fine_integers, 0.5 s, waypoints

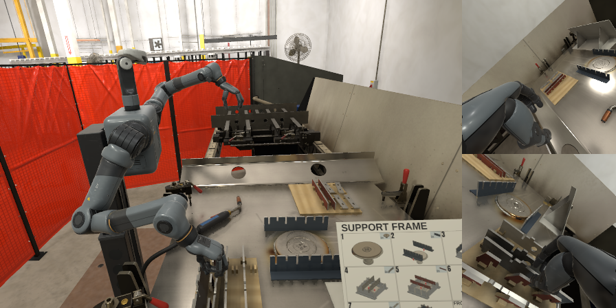R 299 -508 124, -1 0 -100, 97 -22 -2, 13, tips 17 32 124, 25 62 125, 6 61 125, -13 40 67. L 515 241 486, 0 -1 -100, -92 39 0, 45, tips 17 -16 123, 26 -78 125, 6 -77 125, -15 -78 121. Base. Camera 281 -1129 714, 14 93 -34, 98 -17 -5
29944,-50770,12371,-24472,-19507,148,1331,1684,3187,12376,2485,6201,12492,560,6134,12473,-1310,4022,6692,51511,24054,48596,17395,-26112,96,4489,1720,-1617,12324,2636,-7779,12459,560,-7734,12478,-1538,-7806,12063,0,0,0

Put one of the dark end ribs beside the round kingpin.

30433,-52961,11122,-24540,-19559,146,155,1785,4193,12128,2466,5673,12371,560,5687,12351,-1312,4024,6410,51522,24047,48581,17394,-26113,94,4486,1713,-1626,12324,2660,-7847,12459,560,-7749,12482,-1538,-7808,12039,5,0,3
